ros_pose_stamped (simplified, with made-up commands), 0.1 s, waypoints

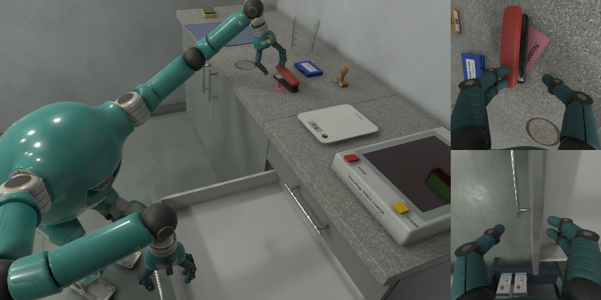R 565 -225 152, 0 0 -100, 71 71 0, 70, tips 0 -45 146, 12 43 147, -12 43 147. L 532 628 340, 39 12 -91, -62 -70 -36, 55, tips 0 36 145, 12 -35 147, -12 -37 147. Camera 840 -555 927, -30 70 -65, 91 41 3
right_pose: {position: {x: 0.5645, y: -0.2251, z: 0.1524}, orientation: {x: 0.382, y: 0.924, z: 0.000, w: 0.001}}
right_gripper: {position: 0.0701}
right_thumb: {thumb_x: 0.0000, thumb_y: -0.0445, thumb_z: 0.1459}
right_index: {index_x: 0.0115, index_y: 0.0428, index_z: 0.1465}
right_middle: {middle_x: -0.0115, middle_y: 0.0426, middle_z: 0.1468}
left_pose: {position: {x: 0.5325, y: 0.6282, z: 0.3398}, orientation: {x: -0.907, y: 0.366, z: -0.161, w: 0.133}}
left_gripper: {position: 0.0547}
left_thumb: {thumb_x: 0.0000, thumb_y: 0.0359, thumb_z: 0.1455}
left_index: {index_x: 0.0115, index_y: -0.0345, index_z: 0.1472}
left_middle: {middle_x: -0.0115, middle_y: -0.0371, middle_z: 0.1465}

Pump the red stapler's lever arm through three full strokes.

right_pose: {position: {x: 0.5647, y: -0.2247, z: 0.1527}, orientation: {x: 0.382, y: 0.924, z: 0.000, w: 0.001}}
right_gripper: {position: 0.0696}
right_thumb: {thumb_x: 0.0000, thumb_y: -0.0447, thumb_z: 0.1460}
right_index: {index_x: 0.0115, index_y: 0.0422, index_z: 0.1469}
right_middle: {middle_x: -0.0115, middle_y: 0.0422, middle_z: 0.1470}
left_pose: {position: {x: 0.5327, y: 0.6276, z: 0.3512}, orientation: {x: -0.908, y: 0.366, z: -0.164, w: 0.119}}
left_gripper: {position: 0.0527}
left_thumb: {thumb_x: 0.0000, thumb_y: 0.0355, thumb_z: 0.1455}
left_index: {index_x: 0.0115, index_y: -0.0345, index_z: 0.1462}
left_middle: {middle_x: -0.0115, middle_y: -0.0338, middle_z: 0.1469}
